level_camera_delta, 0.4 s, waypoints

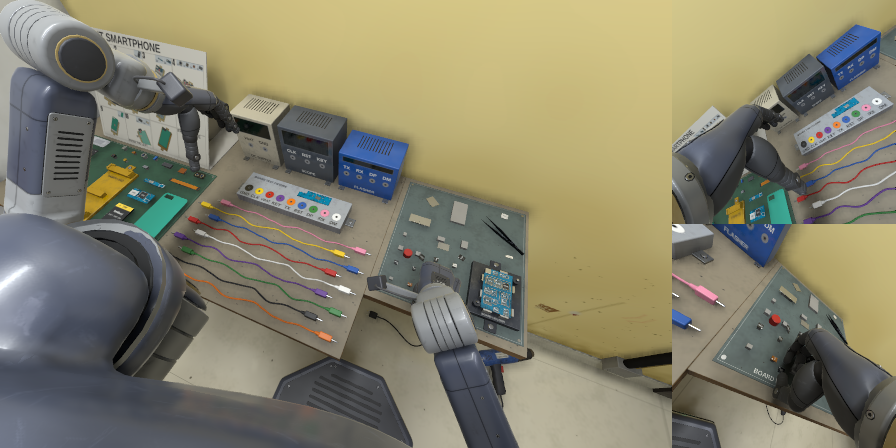R 183 572 207, 2 100 3, 44 -3 90, 7, tips 17 31 106, 18 63 108, 6 43 73, -10 41 65, -22 39 59. L -229 335 407, 0 100 0, -37 0 -93, 96, tips 15 12 123, 21 -106 124, 4 -106 125, -13 -107 122, -28 -104 102. Base. Camera 571, 0 83 56, 100 0 0

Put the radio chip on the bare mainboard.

R500502500500500500499t499500500i500500500m500501501r500499501l500500500 L500500500500500500500 B500500500
